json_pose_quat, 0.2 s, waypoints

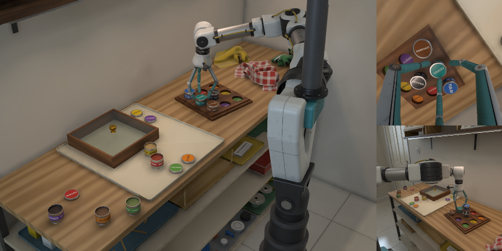R 567 -509 69, 2 1 -100, 100 9 2, 57, tips 0 -34 198, 31 19 199, -29 18 199. Base. Camera -211 1107 1047, 39 -75 -54, -89 -46 0
{"arm": {"position": [0.567, -0.509, 0.069], "rotation": [0.005, 0.673, 0.739, 0.009], "gripper": 0.057, "thumb": [0.000, -0.034, 0.198], "index": [0.031, 0.019, 0.199], "middle": [-0.029, 0.018, 0.199]}, "base": [0.000, 0.000, 0.000]}

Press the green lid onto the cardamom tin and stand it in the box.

{"arm": {"position": [0.553, -0.456, 0.083], "rotation": [0.005, 0.647, 0.763, 0.007], "gripper": 0.060, "thumb": [0.000, -0.036, 0.199], "index": [0.033, 0.019, 0.199], "middle": [-0.032, 0.019, 0.199]}}
